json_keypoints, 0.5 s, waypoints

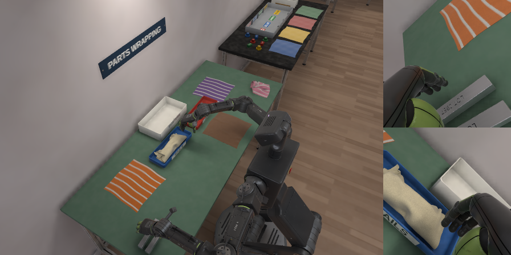R 576 -82 138, 0 0 -100, 99 17 0, 59, tips 8 -1 124, 21 72 125, 4 72 125, -13 72 122, -28 70 110. L 401 527 53, 0 0 -100, -100 -2 0, 94, tips 15 8 124, 21 -101 126, 4 -101 125, -13 -102 122, -28 -101 104. Base. Camera -80 890 1407, 37 -58 -73, -85 -53 -1
{"right": {"points": [575.7, -82.7, 257.9, 537.5, -89.0, 137.7, 614.9, -75.5, 138.1], "thumb": [7.9, -1.1, 123.6], "index": [21.1, 72.4, 125.3], "middle": [4.1, 72.4, 125.5], "ring": [-12.7, 72.0, 121.5], "little": [-27.9, 70.0, 109.5]}, "left": {"points": [401.6, 526.5, 172.8, 344.7, 525.8, 52.9, 458.3, 527.5, 52.7], "thumb": [15.3, 7.5, 124.5], "index": [21.2, -101.1, 125.8], "middle": [3.5, -101.0, 125.1], "ring": [-12.6, -101.7, 121.6], "little": [-28.2, -101.1, 104.1]}, "base": [0.0, 0.0, 0.000]}

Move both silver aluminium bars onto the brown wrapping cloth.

{"right": {"points": [575.8, -82.7, 257.9, 537.6, -88.9, 137.7, 614.9, -75.5, 138.0], "thumb": [8.2, -1.4, 123.5], "index": [21.1, 72.4, 125.1], "middle": [3.9, 71.6, 125.4], "ring": [-13.0, 71.8, 121.8], "little": [-27.9, 70.1, 109.5]}, "left": {"points": [396.4, 526.2, 167.1, 339.4, 525.5, 47.3, 452.8, 527.2, 46.9], "thumb": [15.4, 7.6, 124.6], "index": [21.1, -100.4, 126.0], "middle": [3.6, -101.2, 125.0], "ring": [-12.6, -101.9, 121.5], "little": [-28.2, -101.3, 104.2]}, "base": [0.1, 0.0, 0.000]}
